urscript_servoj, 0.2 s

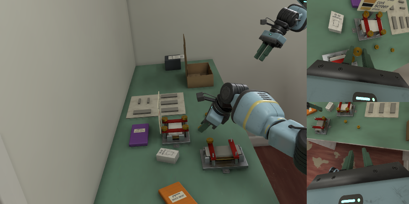R joints 150 77 -95 135 -85 66 28, 443 -250 1068, 54 36 -76, 57 -82 0, 26. L joints 110 44 -76 99 -114 64 51, 645 172 939, 55 -28 -78, -18 -96 22, 26. Torso joints 368. Base. Camera 490 1108 1506, 31 -85 -43, -95 -29 -11
servoj([2.6262, 1.3476, -1.6577, 2.3602, -1.4900, 1.1544, 0.4812]) # right
rq_move(195) # right
servoj([1.9217, 0.7650, -1.3300, 1.7366, -1.9954, 1.1203, 0.8927]) # left
rq_move(195) # left
set_torso([0.368])
set_base([0.000, 0.000, 0.0000])

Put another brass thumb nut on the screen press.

servoj([2.6267, 1.3489, -1.6573, 2.3612, -1.4898, 1.1547, 0.4812]) # right
servoj([1.9220, 0.7656, -1.3300, 1.7385, -1.9965, 1.1206, 0.8940]) # left
rq_move(208) # left
set_base([0.000, 0.000, -0.0001])
